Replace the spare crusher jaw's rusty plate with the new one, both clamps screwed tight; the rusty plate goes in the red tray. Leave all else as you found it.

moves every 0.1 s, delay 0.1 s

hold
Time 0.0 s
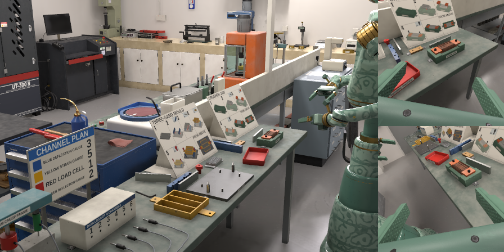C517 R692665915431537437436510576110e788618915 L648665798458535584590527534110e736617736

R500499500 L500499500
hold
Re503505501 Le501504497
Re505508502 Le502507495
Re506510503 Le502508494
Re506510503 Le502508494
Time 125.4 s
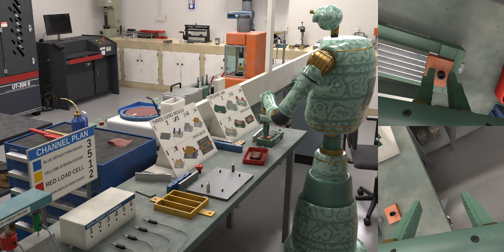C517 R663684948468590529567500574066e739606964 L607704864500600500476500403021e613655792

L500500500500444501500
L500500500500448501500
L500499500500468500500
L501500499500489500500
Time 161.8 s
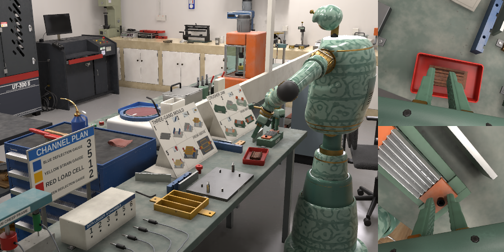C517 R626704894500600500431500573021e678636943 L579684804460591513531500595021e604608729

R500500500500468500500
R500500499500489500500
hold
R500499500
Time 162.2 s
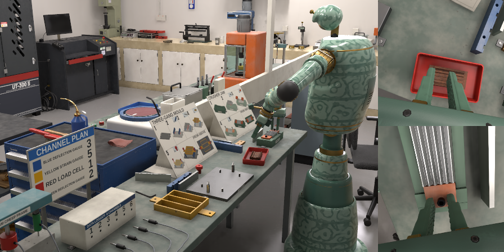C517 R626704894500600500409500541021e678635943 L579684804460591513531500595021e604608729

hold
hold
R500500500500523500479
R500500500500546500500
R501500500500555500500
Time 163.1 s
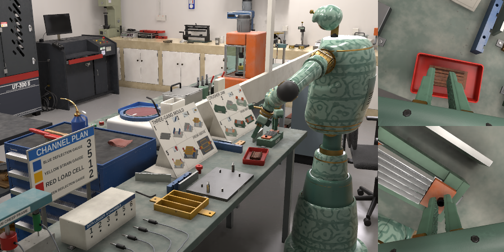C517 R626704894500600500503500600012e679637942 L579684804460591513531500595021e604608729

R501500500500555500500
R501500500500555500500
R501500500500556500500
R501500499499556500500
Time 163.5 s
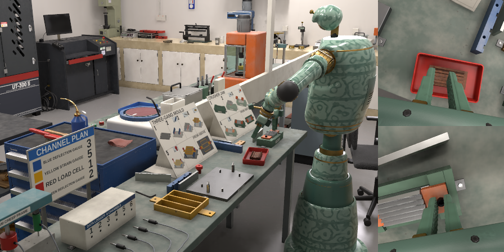C517 R626704894500600500569500573012e681639941 L579684804460591513531500595021e604608729

R501500499499556500500
R501500499499555499500
R501500499499555499500
R501500499500556500500
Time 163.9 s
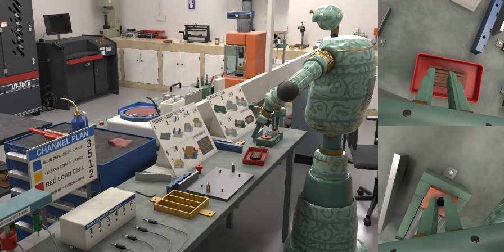C517 R626704894500600500600500498012e682641939 L579684804460591513531500595021e604608729

R501500499500556500500e505508495
R501500499499555500500
R501500500499555500500
R500500500499556500500
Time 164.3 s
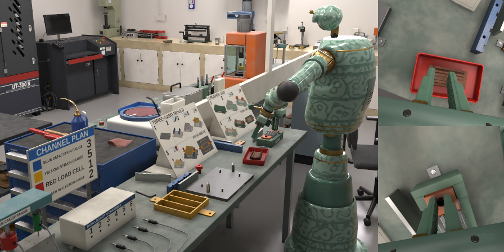C517 R626704894500600500565500424012e684644938 L579684804460591513531500595021e604608729

R500500500499556500500
R500500500500556500500
R500500500500556500500
R500500500500555500500
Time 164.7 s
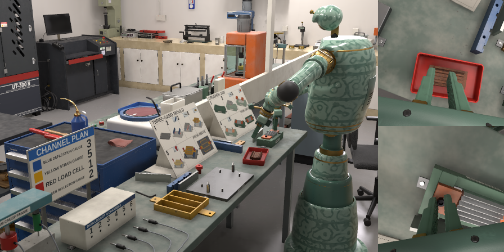C517 R626704894500600500476500403012e685646936 L579684804460591513531500595021e604608729

R501500500499555500500
R501500500499556500500e507508492
R501500500500556500500
R501500500500556500500
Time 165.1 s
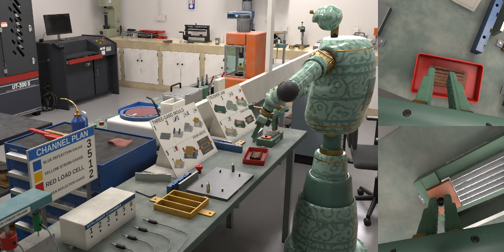C517 R626704894500600499418500443012e687649932 L579684804460591513531500595021e604608729

R501500500500551500500
R501500500500532500500
hold
hold
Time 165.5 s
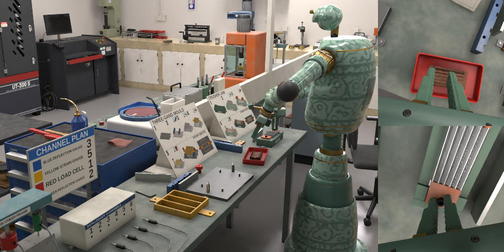C517 R626704894500600500400500500012e688651931 L579684804460591513531500595021e604608729

R501500500500500500500
hold
R501500501500496500510
R501500500500476500509
R500499500500456500500
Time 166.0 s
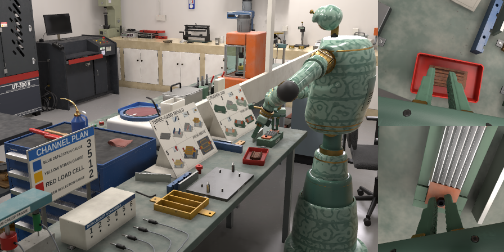C517 R626704894500600500401500486021e688650931 L580684804460591513531500595021e604608729

R500499500500446500500
R500500500500444500500
R500500500500444500500
R500499500500445500500
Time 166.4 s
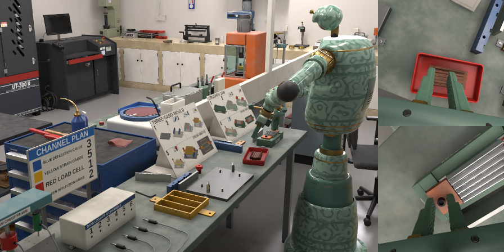C517 R626704894500600500435500424021e686647934 L579684804460591513531500595021e604608729

R501499500500445500500
R500499500500444500500
R500500500500444500500
R500500500500445500500
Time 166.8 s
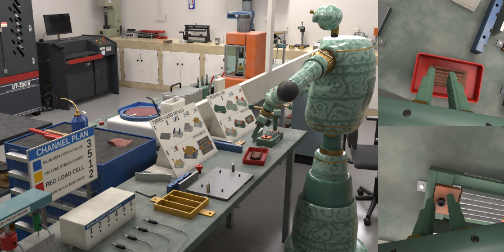C517 R626704894500600500523500403021e684644937 L579684804460591513531500595021e604608729

R500500500500445500500e498497503
R500499500500444500500
R501499500500444500500
R500500500500445501500
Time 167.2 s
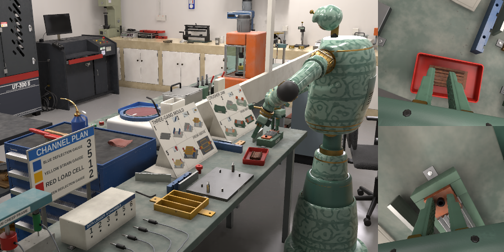C517 R626704894500600500588499452021e683643939 L579684804460591513531500595021e604608729

R500500500500445501500
R500500500501444500500
R500499500501444500500
R500499500500445500500
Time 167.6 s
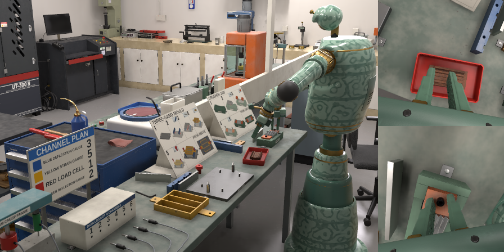C517 R626704894500600500597500523021e681640940 L580684804460591513531500595021e604608729

R500499500500445500500e499497502
R501500500500444500500
R501500499500444500500
R500499500500445500500
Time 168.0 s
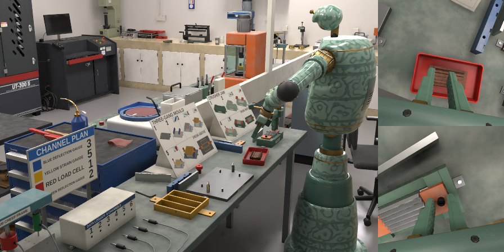C517 R626704894500600500548500588021e680638941 L580684804460591513531500595021e604608729

R500499500500445500500
R500500500500444501500
R500500500500444501500
R500499500500445500500
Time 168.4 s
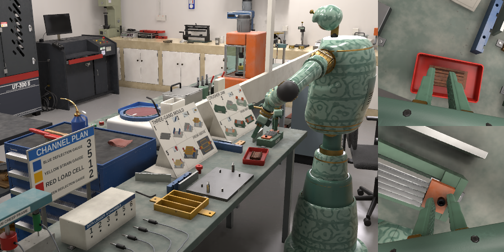C517 R626704894500600500467500594021e678636942 L579684804460591513531500595021e604608729

R500499500500444500500e498498501
R500500500500448500500
R501500500500468500500
R500499500500489500500
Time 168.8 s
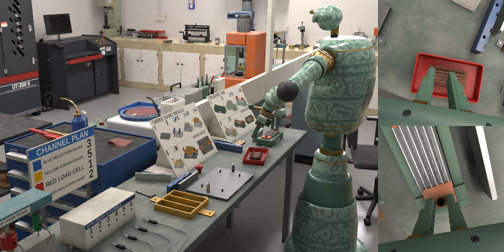C517 R626704894500600500411500545021e678635943 L580684804460591513531500595021e604608729

hold
R500500500500500500500
hold
R501500500500504500479
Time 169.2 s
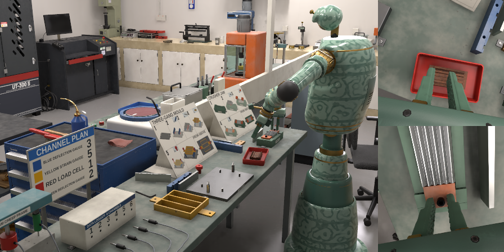C517 R626704894500600500409500541021e678635943 L579684804460591513531500595021e604608729

R501500500500523500500
R500500500500544500500
R500500500500554500500
R500500500500556500500
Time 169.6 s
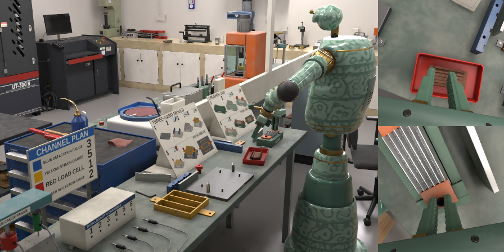C517 R626704894500600500443500582012e678636943 L580684804460591513531500595021e604608729

R500500500500556500500
R501500500500555500500
R501500500499555500500e505507497
R501500500499556500500
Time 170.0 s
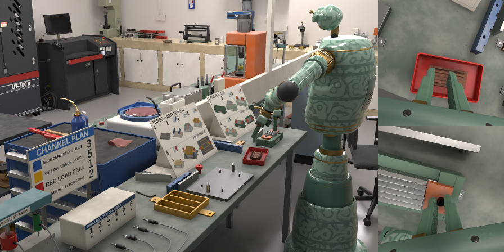C517 R626704894500600500523500597012e680638942 L579684804460591513531500595021e604608729

R501500500500556500500
R501500500500555500500
R501500500500555500500
R501500500500556500500
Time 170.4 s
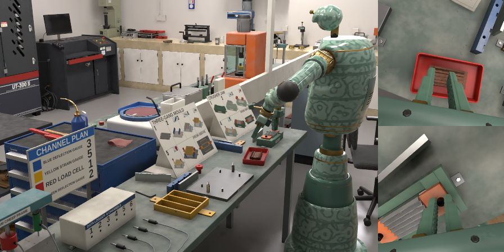C517 R626704894500600500588500548012e681640941 L579684804460591513531500595021e604608729

R501500500499556500500
R501500500499555500500
R501500500500555500500e504507495
R501500500500556499500
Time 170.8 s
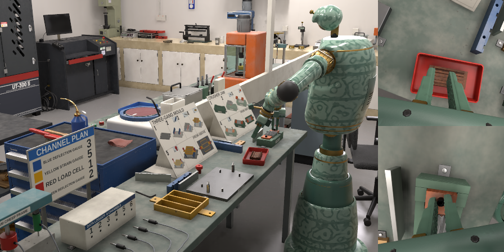C517 R626704894500600500594500467012e683642939 L579684804460591513531500595021e604608729

R501500500499556500500
R501500500499556500500
R501500500500556500500
R501500500500555499500
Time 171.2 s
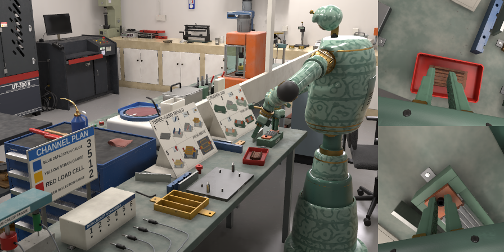C517 R626704894500600500538500407012e684645937 L579684804460591513531500595021e604608729

R501500500499555500500
R501500500499555500500
R501500500500556500500e505508492
R501500500500556500500
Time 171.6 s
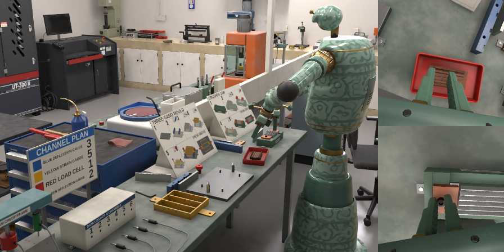C517 R626704894500600500457500410012e686647935 L579684804460591513531500595021e604608729

R501500500500555500500
R501500500499555500500
R501500500499556500500
R501500501500552500500
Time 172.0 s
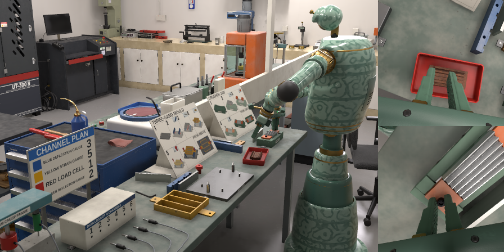C517 R626704893500600499402500481012e688650932 L579684804460591513531500595021e604608729

R501500501501533500500
hold
hold
hold
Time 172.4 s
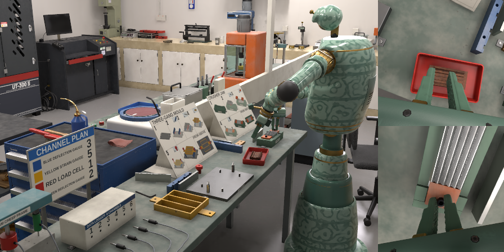C517 R626704894500600500400500500012e688651931 L579684804460591513531500595021e604608729

R501500500500500500510 L500499500500500501505
R501500501500500500509
hold
hold
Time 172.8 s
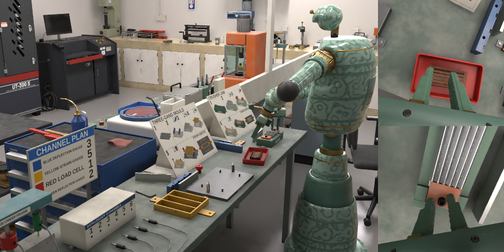C517 R626704894500600500400500500021e689651931 L579683804460591513531500595026e605608729

R501490500500497500500
R502472502500494500500
R505468507501485501500
R509479515503470502500
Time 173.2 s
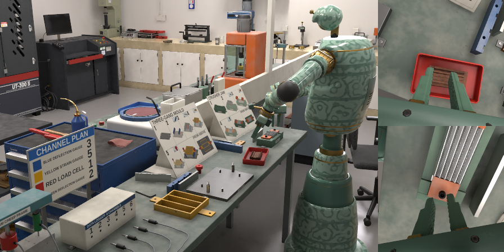C517 R627695895499600501401499489021e688648935 L579684804460591513531500595026e605608729

R513490519504460502500e515493517
R514495521505457501500e518494516
R514496521506457501500e518493516 L496501496504491497500
R514496520506457501500 L487504490509475492500
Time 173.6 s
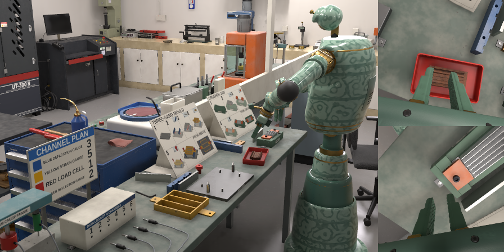C517 R633692904494600505426499433021e695645942 L579684803460591513526498596026e605607729

R514496520507457500500 L480506485513463490500
R514496520507457499500 L478506484513459489500
R513496520508457499500 L478505484512459489500
R514496521509457499500 L478504484511459490500
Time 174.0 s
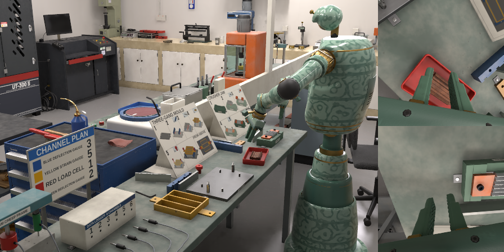C517 R639691913489599510482508402021e704640950 L569686797469595510467479592026e605605728

R514496521509458498500 L478505484510458491500
R514496520509458498500 L478505485509458491500
R513496520510458497500 L478505485508458491500
R514495520511458497500 L478505484507458491500
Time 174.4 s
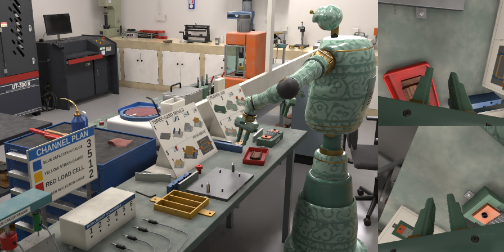C517 R646689922483597515550522416021e712633956 L558689789479597507412478543026e604605729

R514495521511458496500 L479505483506458491500
R514496521512458496500 L479505484505458492500
R513496520512458495500 L478505485504457493500
R514496520513459495500 L477505484503457493500
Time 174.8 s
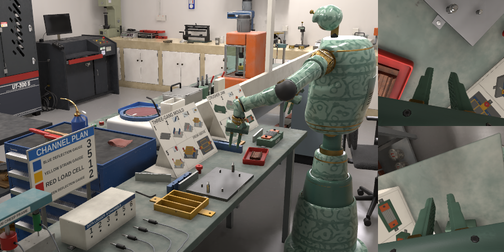C517 R652687931478595520590528467021e721624961 L549691782488599504403489479026e602608731

R514495520514459494500 L478505484502457493500
R514495521514459494500 L478505484501457494500
R514495521514460494500 L478504484500457494500
R514495521515460493500 L478504484499457494500
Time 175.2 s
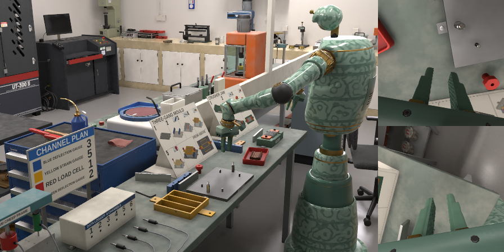C517 R658685940473593524593519530021e731614964 L539694775497600501435499424026e598613737

R514496520516460492500 L483503488499466496500
R513496520516460492500 L492502494499484498500
R511496515513469494500 L499500498
R506497508506485497500
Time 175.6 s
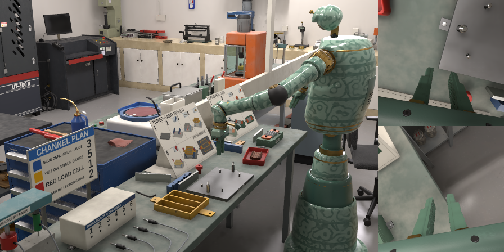C517 R662684947469591528569502572021e738606964 L536694773501600500454501411026e596615741

hold
hold
hold
B500501500
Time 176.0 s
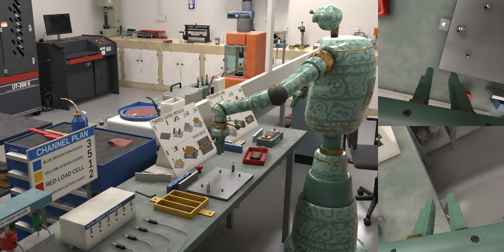C517 R663683948469591528567500574021e739605964 L536694773500600500454500411026e596615741

B500504499
R500500499 B500509498
B499513496
B499518495
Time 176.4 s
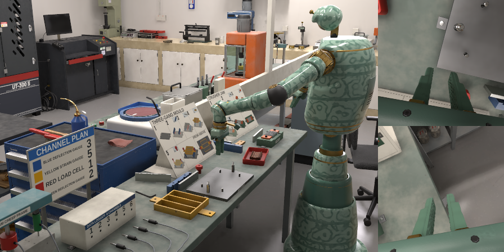C517 R662684944469591528568500574021e738605960 L533694771500600500453500412026e594615739

B499522494
B498526493
B498531492
B498535491
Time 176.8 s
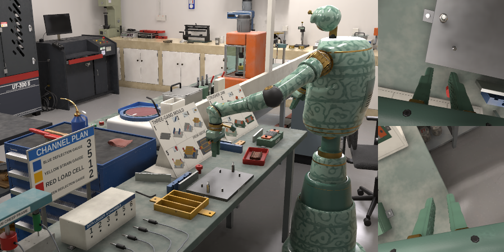C517 R659684936469591529569500572021e736605949 L528694764500600500451500413026e587615731

R500499499501500500500 B498538490
B498541489
B498544489
B497546488
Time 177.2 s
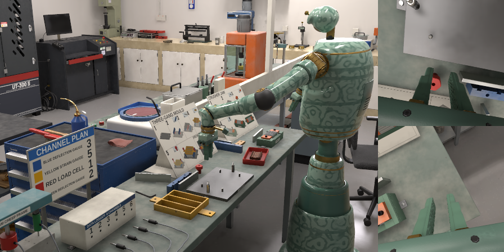C517 R654684921470591530571500570021e731605932 L517694754500600500448500414026e575615718

B497548487
B497551486
B497552486
B497553486
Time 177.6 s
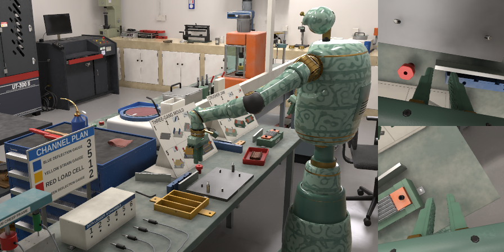C517 R647683900472591532574500567021e725605911 L503694740500600500444500417026e561615704

B498554486
R500500500 B498554486
B497554486
B497554486
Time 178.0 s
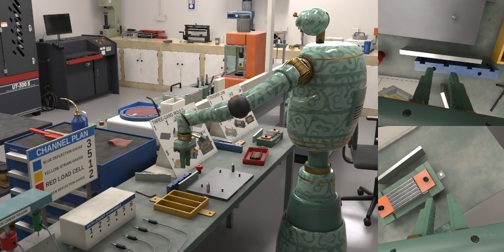C517 R639684881473591533577500564021e717605889 L488694727500600500441500419026e544615689

B497553486
B497551486
B497549487
B498547488
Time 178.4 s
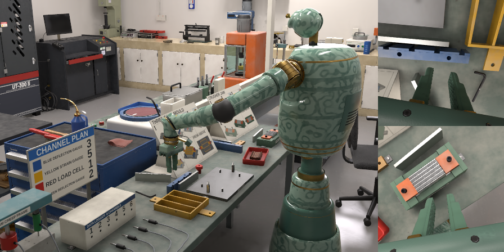C517 R632684866474591534579500561021e709605868 L475694717500600500438500422026e528615675

B498545488
B497542489
B498539490
B498536491
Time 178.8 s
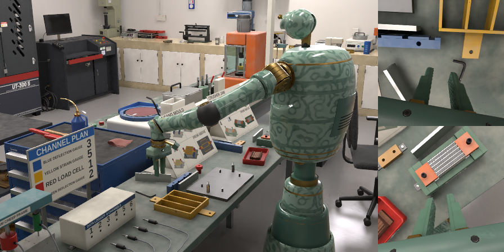C517 R624683851476591535581500558021e702605851 L463694708500600500435500424026e514615664

B498532491
B498528492
B499524494
B499519495
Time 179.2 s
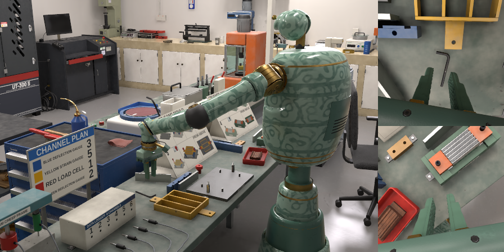C517 R619683842476591535583500556021e697605839 L454694702500600500434500425026e505615657

B499514496
B499510497
B500506499
hold
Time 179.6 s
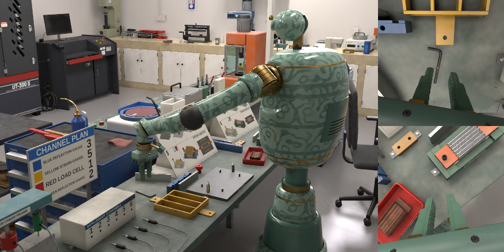C517 R617683838477591535583500555021e695605835 L451694700500600500433500426026e501615655

hold
hold
hold
hold
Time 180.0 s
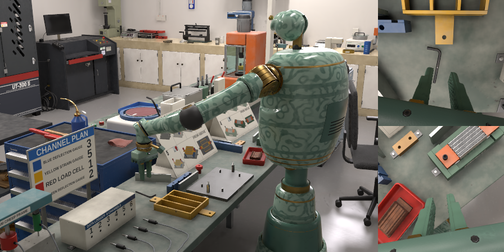C517 R617684838477591535583500555021e695605835 L451694700500600500433500426026e501615654

hold
hold
L500519502500499500500
L499538504500498500500
L499545505500498501500
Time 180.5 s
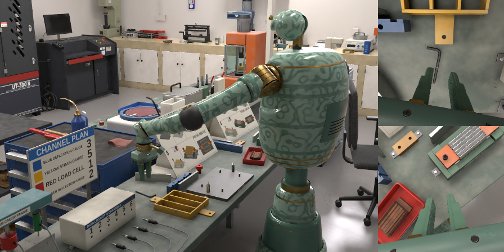C517 R617684838477591535583500555021e695605835 L451700701501600500434500425026e502620658

L499540504500498501500
L501529502
L501517500
L500508499
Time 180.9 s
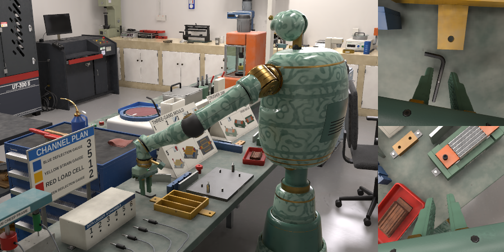C517 R617684838477591535583500555021e695605835 L451715702500600500435500424026e503627665

hold
L500500500
hold
R500500500500500500505 L500500500500500500474
hold
